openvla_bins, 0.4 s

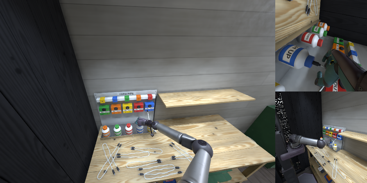R 27 318 998, -10 0 99, -99 5 -10, 22, tips 17 21 106, 16 73 107, 6 44 78, -10 40 66, -22 39 59. Base. Camera 930, 0 -88 -47

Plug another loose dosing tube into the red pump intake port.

132 118 85 128 128 128 61 128 128 128 128 128 128 128 128 126 128 128 128 128 128 129 128 128 128
